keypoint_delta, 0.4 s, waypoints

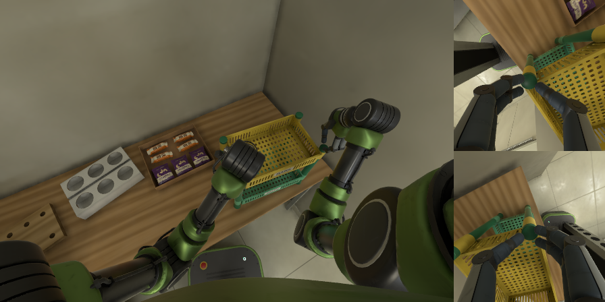R 357 622 394, 1 100 -3, 19 -4 -98, 16, tips 0 -17 145, 12 16 146, -12 16 147. L 48 622 272, -2 100 -2, 24 2 97, 17, tips 0 18 145, 12 -16 147, -12 -16 147. Base. Camera 971, 0 86 51, 100 0 0

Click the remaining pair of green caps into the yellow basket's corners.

R500506500503499485497500517t500506499i500495499m500494499 L500507500497499488503499512t500492497i500508497m500508497 B500500500
